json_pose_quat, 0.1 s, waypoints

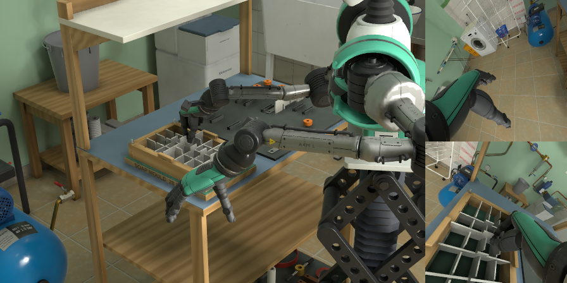R 543 -209 888, 12 0 -99, 77 -64 9, 0, tips 16 39 125, 17 52 126, 6 45 65, -10 42 57, -22 41 52. L 336 449 1069, 0 0 -100, -100 0 0, 96, tips 15 12 123, 21 -106 124, 4 -106 125, -13 -107 122, -28 -104 102. Base. Camera 46 1548 1833, 21 -86 -47, -98 -22 -3
{"right": {"position": [0.543, -0.209, 0.888], "rotation": [0.027, 0.903, 0.426, 0.054], "gripper": 0.000, "thumb": [0.016, 0.039, 0.125], "index": [0.017, 0.052, 0.126], "middle": [0.006, 0.045, 0.065], "ring": [-0.010, 0.042, 0.057], "little": [-0.022, 0.041, 0.052]}, "left": {"position": [0.336, 0.449, 1.069], "rotation": [0.001, -0.707, 0.707, -0.002], "gripper": 0.096, "thumb": [0.015, 0.012, 0.123], "index": [0.021, -0.106, 0.124], "middle": [0.004, -0.106, 0.125], "ring": [-0.013, -0.107, 0.122], "little": [-0.028, -0.104, 0.102]}, "base": [0.000, 0.000, 0.000]}

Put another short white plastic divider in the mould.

{"right": {"position": [0.543, -0.209, 0.875], "thumb": [0.018, 0.048, 0.122], "index": [0.018, 0.044, 0.123], "little": [-0.021, 0.041, 0.053]}, "left": {"position": [0.337, 0.448, 1.069], "rotation": [0.000, -0.707, 0.707, 0.000]}, "base": [0.000, 0.000, 0.001]}
